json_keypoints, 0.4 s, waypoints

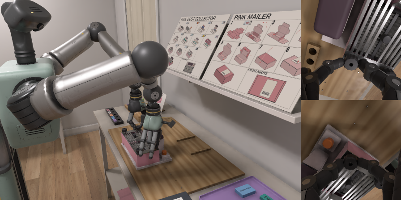R 483 -120 108, 0 1 -100, -76 -65 -1, 20, tips 0 -20 145, 23 86 142, 0 18 146, -23 83 143. L 484 97 108, 0 0 -100, -95 -31 0, 20, tips 0 20 145, 23 -88 141, 0 -18 146, -23 -81 143. Base. Camera 145 -936 614, 35 88 -32, 92 -39 -4
{"right": {"points": [482.5, -120.2, 227.9, 498.1, -106.5, 108.0, 467.9, -132.6, 107.8], "thumb": [0.0, -20.0, 145.0], "index": [23.0, 86.4, 141.7], "middle": [0.0, 17.6, 146.2], "ring": [-23.0, 83.2, 143.1]}, "left": {"points": [484.0, 96.9, 227.5, 465.3, 90.7, 107.4, 503.6, 103.1, 107.6], "thumb": [0.0, 20.3, 144.6], "index": [23.0, -87.7, 140.6], "middle": [0.0, -17.7, 146.2], "ring": [-23.0, -81.5, 143.4]}, "base": [0.0, 0.0, 0.000]}

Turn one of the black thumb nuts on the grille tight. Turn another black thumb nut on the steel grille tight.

{"right": {"points": [482.8, -121.2, 228.0, 493.6, -113.2, 108.1, 472.8, -127.9, 108.0], "thumb": [0.0, -9.6, 141.4], "index": [23.0, 89.1, 139.9], "middle": [0.0, 2.2, 140.6], "ring": [-23.0, 81.3, 144.2]}, "left": {"points": [484.1, 96.7, 227.8, 472.1, 93.9, 107.8, 497.1, 99.5, 107.9], "thumb": [0.0, 11.0, 141.5], "index": [23.0, -82.8, 142.8], "middle": [0.0, -2.6, 140.7], "ring": [-23.0, -77.5, 144.7]}, "base": [0.0, -0.1, 0.000]}
